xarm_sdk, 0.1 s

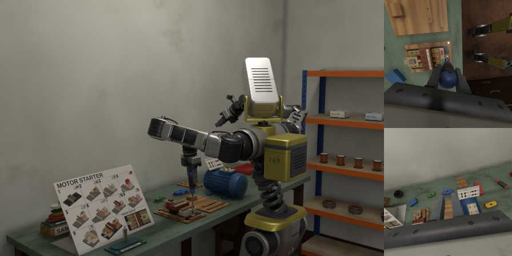R 484 -291 420, 79 0 -62, 0 -100 0, 17. L 407 15 195, -3 -10 -99, -95 31 0, 32. Base. Camera -831 1449 717, 65 -75 -14, -76 -65 0
right.set_servo_cartesian([483.9, -290.7, 420.5, -179.7, -51.8, -0.4])
right.set_gripper_position(131)
left.set_servo_cartesian([406.5, 14.9, 195.4, -179.9, -6.3, -108.1])
left.set_gripper_position(244)
base.move(0.0, 0.0, 0.0)

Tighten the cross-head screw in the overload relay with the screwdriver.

right.set_servo_cartesian([483.8, -290.7, 420.1, -179.8, -51.8, -0.4])
left.set_servo_cartesian([407.2, 14.9, 196.4, -179.9, -6.3, -78.6])
left.set_gripper_position(175)
base.move(-0.1, 0.0, 0.0)
